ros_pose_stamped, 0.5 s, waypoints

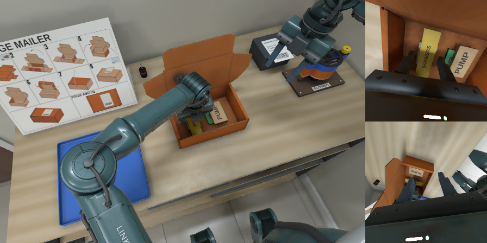R 499 -169 227, 0 26 -97, -86 -49 -13, 56. L 529 70 41, 13 0 -99, 0 -100 0, 56. Base. Camera 196 174 678, 46 -10 -88, -29 -96 -5
right_pose: {position: {x: 0.4995, y: -0.1690, z: 0.2268}, orientation: {x: -0.861, y: 0.493, z: 0.064, w: 0.112}}
right_gripper: {position: 0.0564}
left_pose: {position: {x: 0.5294, y: 0.0703, z: 0.0407}, orientation: {x: -0.998, y: 0.000, z: -0.066, w: 0.001}}
left_gripper: {position: 0.0558}
base: {forward: 0.0000, left: 0.0000, turn_left: 0.000}

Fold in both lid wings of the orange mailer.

right_gripper: {position: 0.0563}
left_pose: {position: {x: 0.5222, y: 0.0812, z: 0.1257}, orientation: {x: -0.996, y: -0.075, z: -0.050, w: -0.008}}
